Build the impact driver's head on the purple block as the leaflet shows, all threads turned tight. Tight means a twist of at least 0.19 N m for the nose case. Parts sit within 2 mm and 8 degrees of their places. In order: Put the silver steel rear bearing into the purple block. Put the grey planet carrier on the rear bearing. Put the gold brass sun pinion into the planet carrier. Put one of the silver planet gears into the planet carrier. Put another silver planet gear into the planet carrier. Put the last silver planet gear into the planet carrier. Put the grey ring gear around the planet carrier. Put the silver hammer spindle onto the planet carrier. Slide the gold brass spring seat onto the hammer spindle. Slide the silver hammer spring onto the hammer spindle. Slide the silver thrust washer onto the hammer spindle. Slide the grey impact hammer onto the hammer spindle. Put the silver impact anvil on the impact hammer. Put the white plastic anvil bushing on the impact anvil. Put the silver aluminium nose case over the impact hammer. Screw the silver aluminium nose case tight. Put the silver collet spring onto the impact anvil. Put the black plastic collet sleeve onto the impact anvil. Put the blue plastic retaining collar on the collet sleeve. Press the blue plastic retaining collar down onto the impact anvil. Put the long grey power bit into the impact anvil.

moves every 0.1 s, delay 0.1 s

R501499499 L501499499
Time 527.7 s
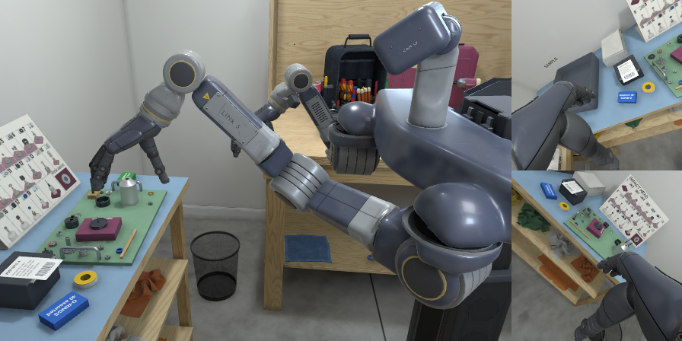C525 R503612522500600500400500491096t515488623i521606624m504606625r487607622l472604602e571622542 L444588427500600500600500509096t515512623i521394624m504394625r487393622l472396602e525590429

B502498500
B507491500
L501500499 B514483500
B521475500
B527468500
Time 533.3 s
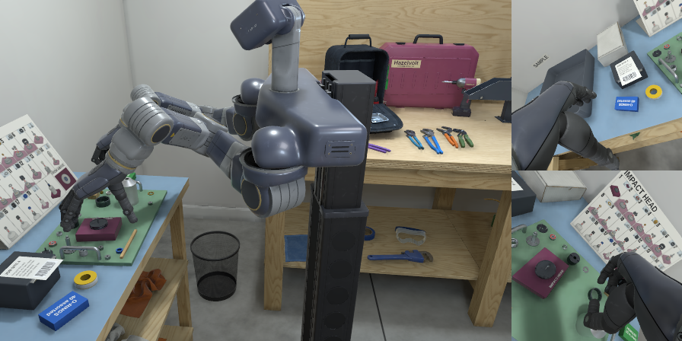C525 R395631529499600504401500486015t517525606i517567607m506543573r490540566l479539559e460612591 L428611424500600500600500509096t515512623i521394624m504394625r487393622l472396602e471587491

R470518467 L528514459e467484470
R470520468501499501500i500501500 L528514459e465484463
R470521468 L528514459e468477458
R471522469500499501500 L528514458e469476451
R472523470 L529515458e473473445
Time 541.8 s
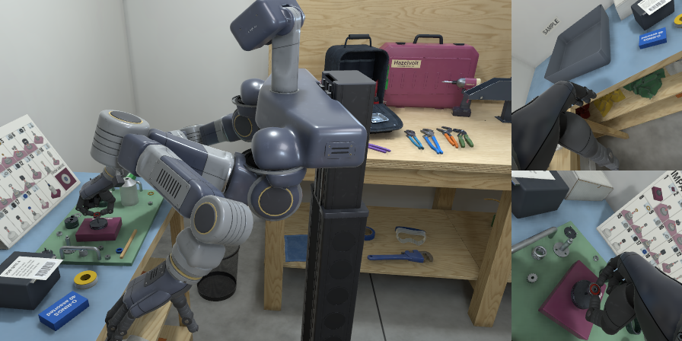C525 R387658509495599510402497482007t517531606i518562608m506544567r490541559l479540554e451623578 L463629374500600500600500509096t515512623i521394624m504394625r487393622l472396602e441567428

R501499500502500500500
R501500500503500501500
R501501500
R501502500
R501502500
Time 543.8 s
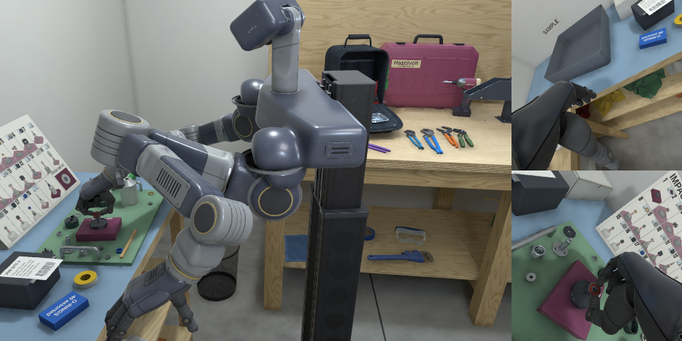C525 R387657509493599513402496482007t517531607i518562608m506544568r490541560l479540554e450623577 L463629374500600500600500509096t515512623i521394624m504394625r487393622l472396602e441567428

R502501500
R501502500
R501502500
R501502500
R501501500
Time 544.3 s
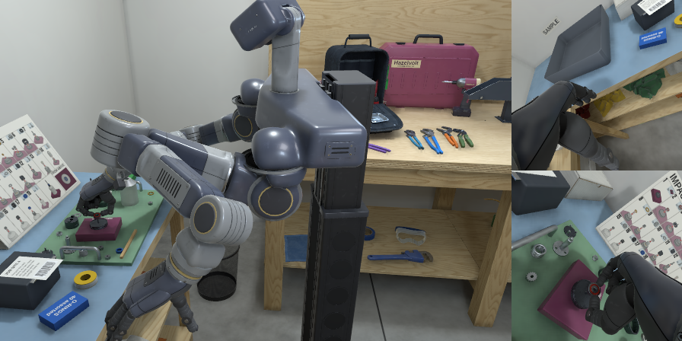C525 R387658509493599513402495482007t517531607i518562608m506544568r490541560l479540554e451623577 L463629374500600500600500509096t515512623i521394624m504394625r487393622l472396602e441567428

R501501500
R501501500
hold
hold
Rt500502499i501496498
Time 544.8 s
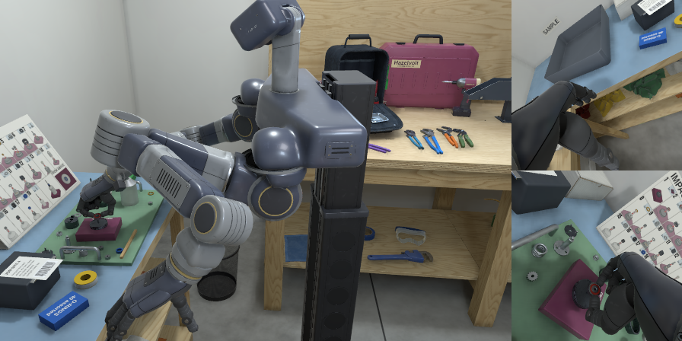C525 R387659509493599513402495482007t517531607i518562608m506544568r490541560l479540554e451624577 L463629374500600500600500509096t515512623i521394624m504394625r487393622l472396602e441567428

R501499500m500500499r500501499
R500498501496500499500t500503499i501495498m500500498l500501499
R500498502491500497500i501496498r499501498
R500498503488500496500t500501499i500497499r499500499e511505508
R501498502488500496500m500500501r500500501
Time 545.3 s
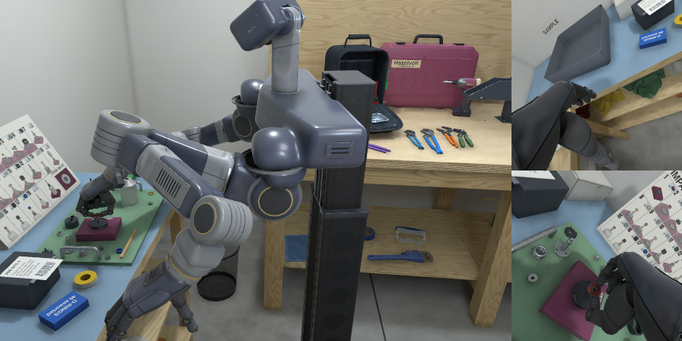C525 R387659509495600507402496483007t517531607i518561608m506544566r490542559l479541554e453625579 L462629374500600500600500509096t515512623i521394624m504394625r487393622l472396602e441567428

R501498502488500496500l500499501
R500499502489500496500
R500499501493500498500
hold
R501499500500500500500
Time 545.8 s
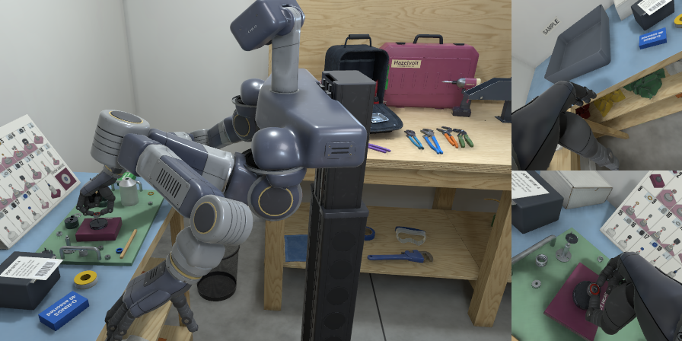C525 R387658509502599487401500483007t517531607i518562608m506544567r490542560l478540554e458629582 L463629374500600500600500509096t515512623i521394624m504394625r487393622l472396602e441567428

hold
R501500500501500500500
R502500500503500500500
R502500500505500501500
R502500499504500501500
R502501500
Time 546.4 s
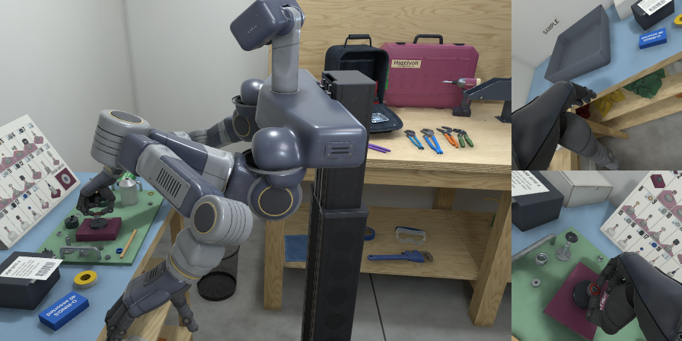C525 R387658510502600491401500483007t517531607i518562608m506544567r490542560l478540554e457628581 L463629374500600500600500509096t515512623i521394624m504394625r487393622l472396602e441567428

R501501500
R501501500
R501502500
hold
hold
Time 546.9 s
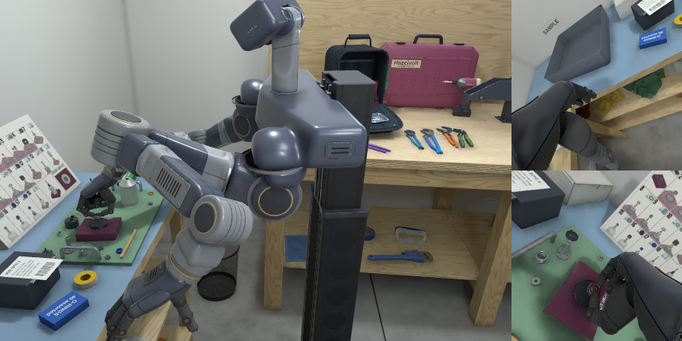C525 R388659510501600492401500483007t517531607i518562608m506544567r490542560l478540554e457628581 L463629374500600500600500509096t515512623i521394624m504394625r487393622l472396602e441567428

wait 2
R501500500
R500500500
R500500499
hold
R501500499
R502500499
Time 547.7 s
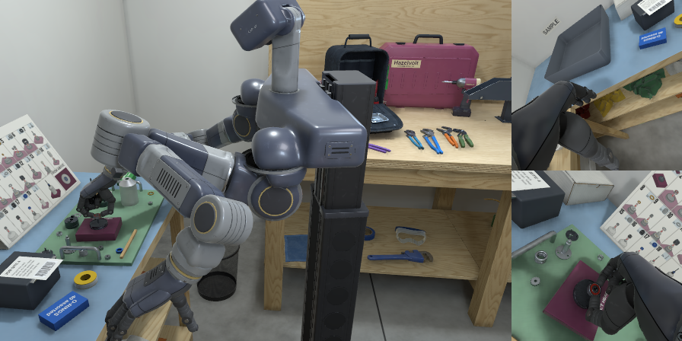C525 R387660510501600492401500483007t517531606i518562608m506544567r490542560l478540554e457628581 L463629375500600500600500509096t515512623i521394624m504394625r487393622l472396602e441567428

hold
Rm500500501r500499500
R503500500t500502499i501496498
Rm500500499r500500499l501501499
R502500501t500503499i501495498m500500498r500501498
Ri501494497m500500497l500501498
Rm500500497r499501498
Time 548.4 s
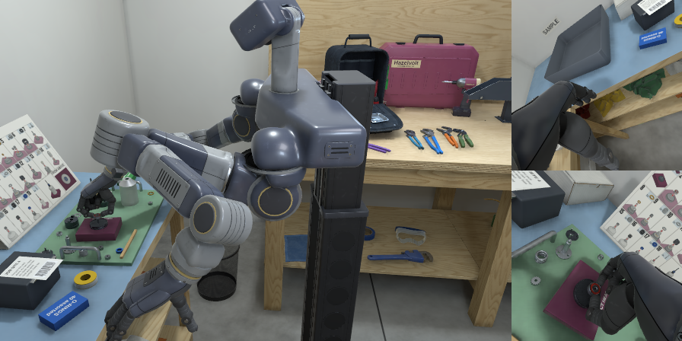C525 R388660510502600492401500483007t517531606i518562607m506544567r490542559l479541554e457628581 L462629374500600500600500509096t515512623i521394624m504394625r487393622l472396602e441567428

R501500501m500501498r499501498l500501498
R500500500m500501498
Ri501495498
Rt501502499i501496499r500500499
Rt500501499i500497499m500500501r500500501l500499501
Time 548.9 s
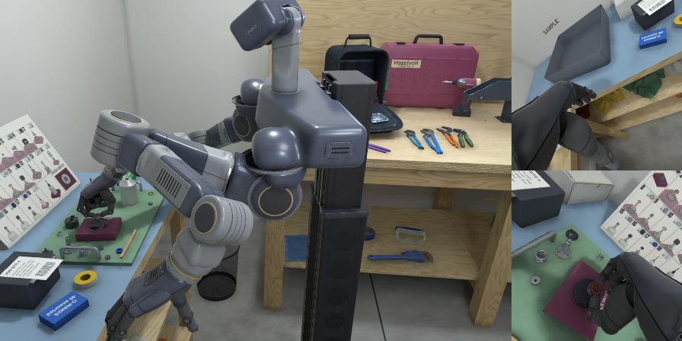C525 R387660510502600492401500483007t517531606i518561607m506545563r490543557l478542551e457628581 L463629374500600500600500509096t515512623i521394624m504394625r487393622l472396602e441567428

Rm500499503r500499502l501499502
R501500499m500499504r500499503
Rl501499502
hold
hold
Rt500501500i500498500
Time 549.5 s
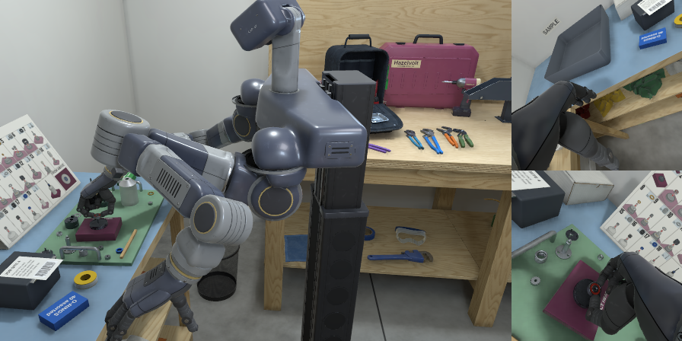C525 R387660510502600492401500483007t517531606i518561607m506544567r490542559l479540554e457628581 L463629374500600500600500509096t515512623i521394624m504394625r487393622l472396602e441567428

Rt501500500i500499500l500500499
Rt500498500i500501500
Rt500497500i500503499
Rt500495501i500504500
Rt500497500
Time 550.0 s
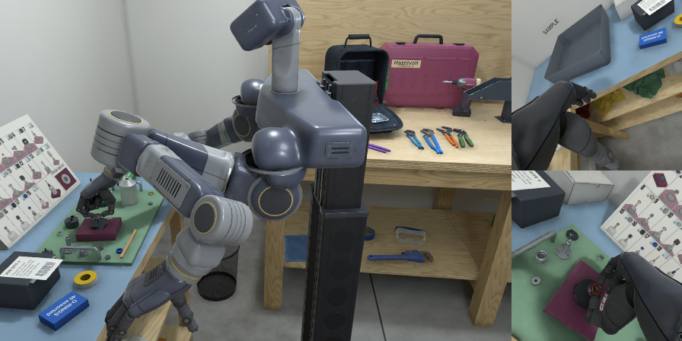C525 R387660509502600492401500483010t517529607i518564607m506544567r490542559l478540553e457628581 L463629374500600500600500509096t515512623i521394624m504394625r487393622l472396602e441567428

Rm500500502r500500502l500500502
Ri500502500m500499504l501499503
R501498500i499501500m500499505l501498503
R501497500i499501500m500500505r500500502l501499503
R501496500501500501500r500500502
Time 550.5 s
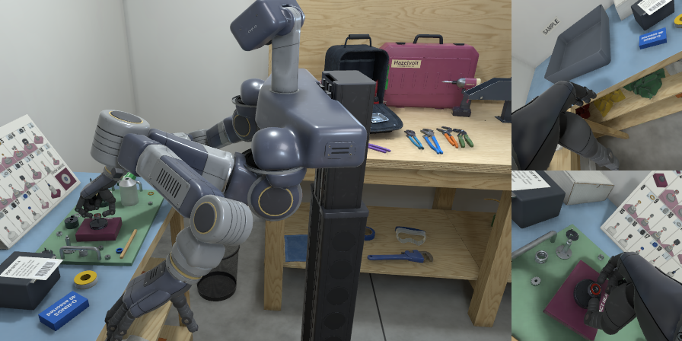C525 R387660509502600492401500483014t517526607i517567607m506543571r490542562l479539556e457628581 L463629374500600500600500509096t515512623i521394624m504394625r487393622l472396602e441567428

R501495499504500501500r500500502l500500502e493491500
R502494497505500501500m500500501r500500502
R502493496505500501500l500500502
R501495498504500501500r500499501
R501497499r500499501
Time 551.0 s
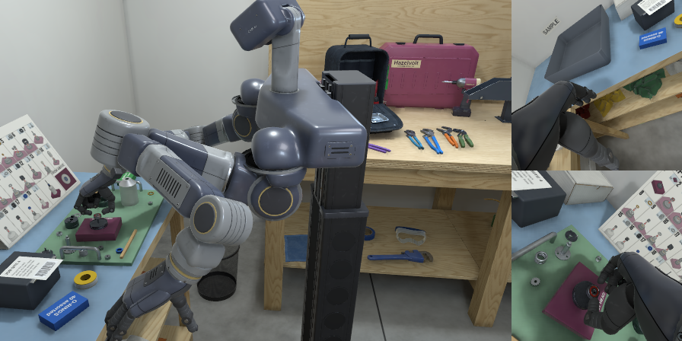C525 R388657509500600499401500483014t517526607i517567607m506543574r490542565l479538559e454625580 L463629374500600500600500509096t515512623i521394624m504394625r487393622l472396602e441567428

R501499500
Rr500499501
hold
Rt500505500i500495501
R501500501500499499500
hold
Rt500502500i501495500
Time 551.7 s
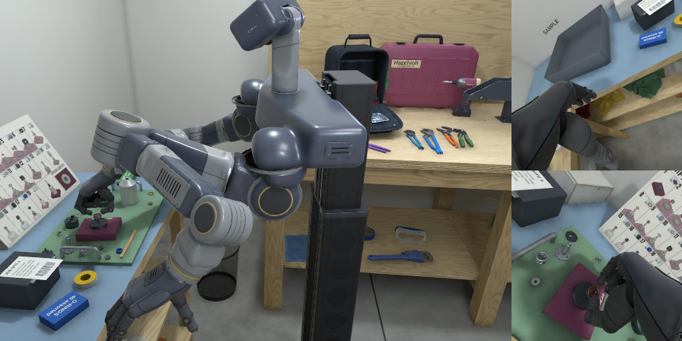C525 R388657509500600500402500482009t517530607i517564608m506543574r490540566l479539560e453624580 L463629374500600500600500509096t515512623i521394624m504394625r487393622l472396602e441567428

R501500500i501496499
Rt500502500
R501501500t500503500
R501503500t500500499i500498499
R501505501t501505497i501493497m500500498r500500498l500501498
